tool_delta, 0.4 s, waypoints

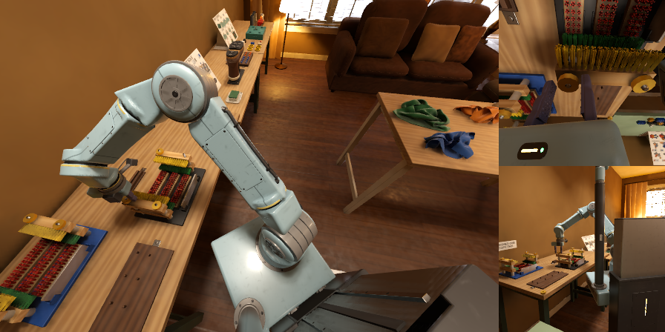R -401 523 243, 0 100 0, 100 0 9, 41. Camera 1464, 0 81 59, 100 0 0

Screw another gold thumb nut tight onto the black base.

R505494500500500459460
